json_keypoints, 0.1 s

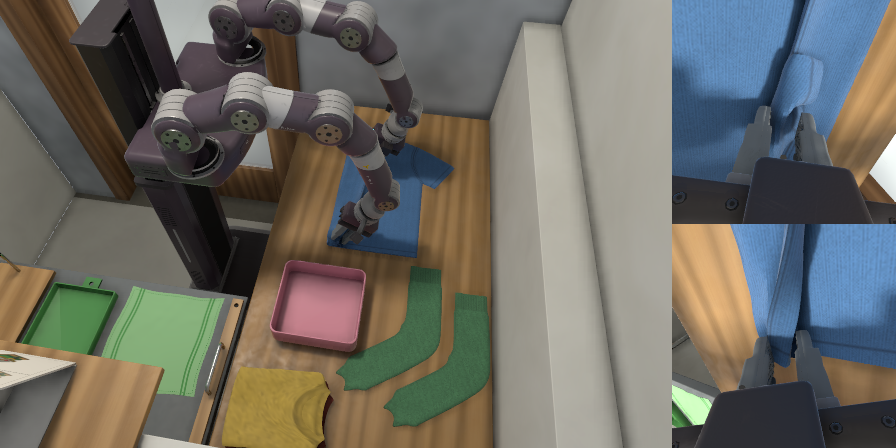R 389 -155 833, -49 -5 -87, 87 0 -49, 23. L 437 138 838, -40 5 -91, -92 -1 40, 25. Base. Camera 511 -864 1957, -10 55 -83, 98 17 -1
{"right": {"points": [447.7, -148.7, 937.0, 370.3, -155.0, 843.1, 407.6, -155.1, 822.1]}, "left": {"points": [484.8, 132.7, 947.7, 416.3, 138.1, 846.9, 457.1, 138.6, 829.0]}, "base": [0.0, 0.0, 0.000]}

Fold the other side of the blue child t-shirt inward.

{"right": {"points": [451.5, -149.4, 941.2, 373.5, -155.4, 847.1, 415.3, -155.5, 824.5]}, "left": {"points": [489.4, 133.4, 952.0, 419.6, 138.1, 851.2, 467.3, 138.6, 831.4]}, "base": [0.2, 0.1, 0.000]}
